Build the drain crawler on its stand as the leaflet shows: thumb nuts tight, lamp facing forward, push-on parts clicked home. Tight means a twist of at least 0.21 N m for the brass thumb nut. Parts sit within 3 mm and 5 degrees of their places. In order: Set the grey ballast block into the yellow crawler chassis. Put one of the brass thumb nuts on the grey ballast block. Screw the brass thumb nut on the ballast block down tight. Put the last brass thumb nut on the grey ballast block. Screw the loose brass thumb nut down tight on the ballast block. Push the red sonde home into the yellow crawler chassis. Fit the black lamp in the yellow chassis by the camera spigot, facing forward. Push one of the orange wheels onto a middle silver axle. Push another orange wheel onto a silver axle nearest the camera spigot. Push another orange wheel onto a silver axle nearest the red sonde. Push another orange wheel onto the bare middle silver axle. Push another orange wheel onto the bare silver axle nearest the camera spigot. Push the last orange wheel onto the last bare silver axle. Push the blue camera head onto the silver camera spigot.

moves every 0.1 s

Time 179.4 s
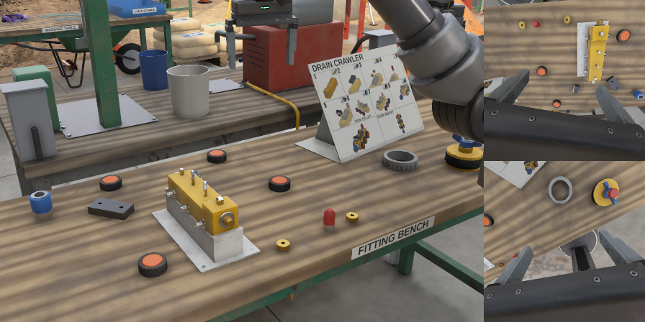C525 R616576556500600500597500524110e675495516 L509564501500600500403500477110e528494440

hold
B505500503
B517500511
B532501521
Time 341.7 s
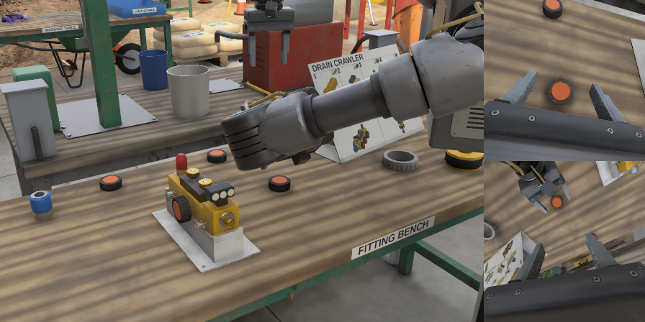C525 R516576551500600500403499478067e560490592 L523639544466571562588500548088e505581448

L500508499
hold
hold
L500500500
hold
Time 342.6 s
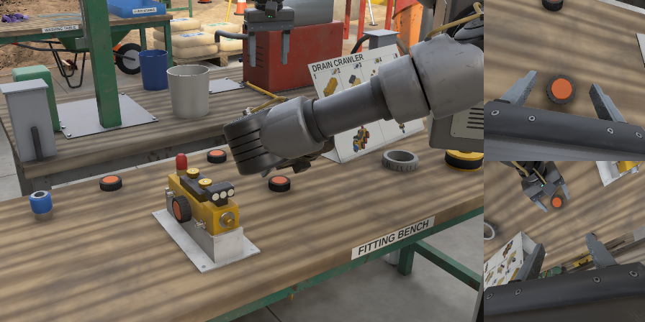C525 R516576551500600500403500478067e560490592 L522644544466571562588500548088e506583447

L501523501
L500523500
L500518500
L500512500
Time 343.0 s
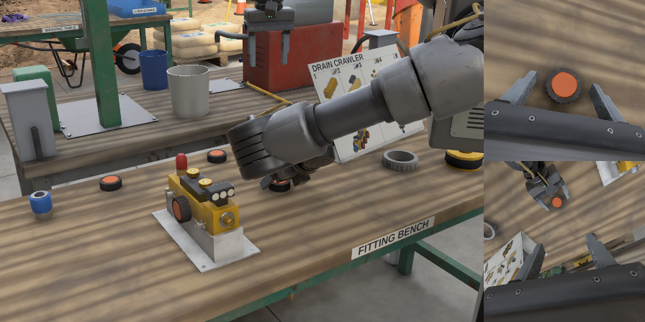C525 R516576551500600500403500478067e560490592 L522653544466571562588500548088e507586447

L501506500
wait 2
L500500500
hold
L500500500500500500460
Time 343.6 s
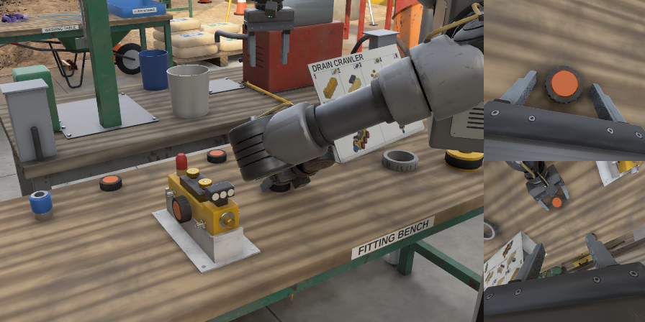C525 R516576551500600500403500478067e560490592 L523654544466571562588500548088e508586447

L500500500500500500460
L500500500500500500460
L500500500500500500460
L500500500500500500460
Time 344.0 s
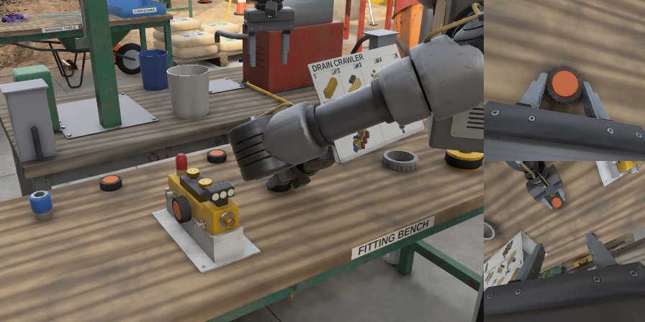C525 R516576551500600500403499478067e560490592 L523654544466571562588500548055e508586447

L500500500500500500490
L500499500500500500490
L500496500500500500490
L500491499
L499482498501500499500
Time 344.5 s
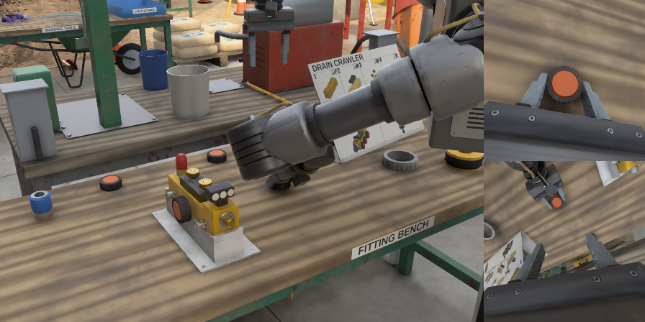C525 R516576552500600500403500478067e560490592 L523652544466571562588499548055e507586447

L498473497503499497500
L493464492505498494500
L487456487508497491500e484481472
L480453479510496487500
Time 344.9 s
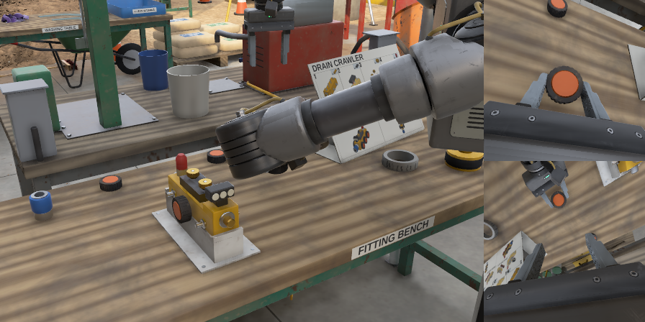C525 R516576552499600500403499478067e560490592 L519637540471568567586487550055e503581440

L475453473512496484500
L471457468513496482500
L469460466513496482500
L467465463512497481500
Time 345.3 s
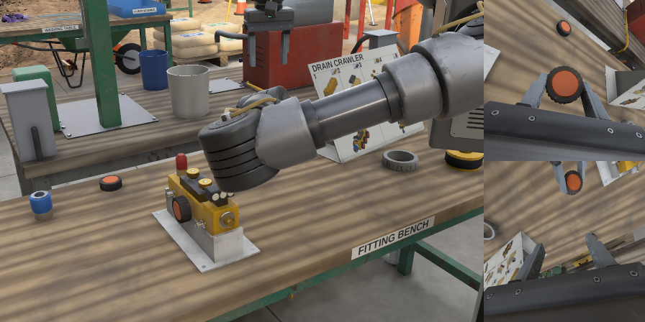C525 R515576551500600500403499478067e560490592 L509622529481562576577462551055e498573416

L464467461511497480500
L462470459511497479500e508482439
L462474459510497479500e510482446
L462478458510498478500
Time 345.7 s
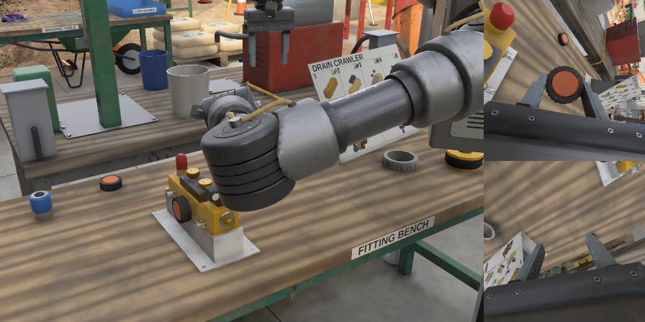C525 R516576551500600500403499478067e560490592 L492608510496552585557431545055e501566391

L463482457509499478500
L464488457508499478500
L465494457508500479500
L467502457507500478500
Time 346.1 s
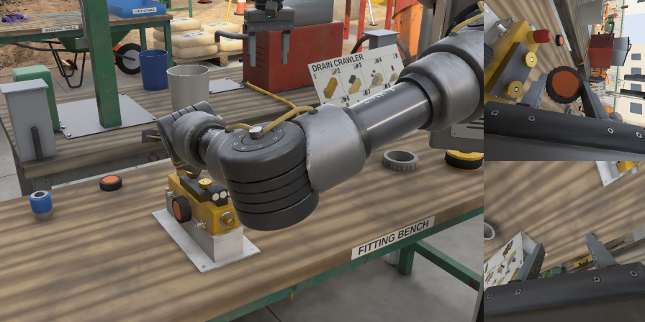C525 R516576551499600500403499478067e560490592 L478604492509541591533413536055e506564378

L467509454507501477500
L471516455507501476500
L477522459506501478500
L484528465504502481500
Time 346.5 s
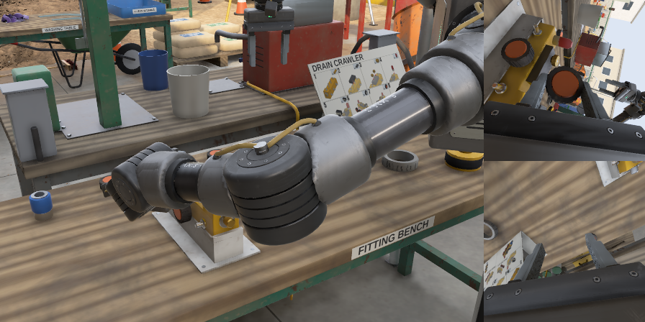C525 R515576551499600500403499478067e560490592 L467611474521527594504404527055e508567376

L489532469503502484500
L494538474503501488500
L498544478502501492500
L505544486502501495500
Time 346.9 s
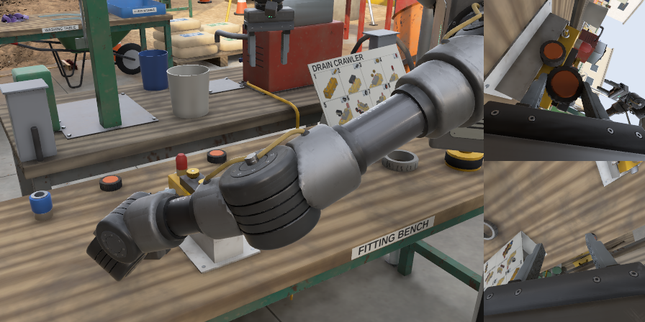C525 R516576551499600500403499478067e560490592 L464625465526520594490403524055e507574383

L510539494501500497500
L512527503
L512517508
L510508510
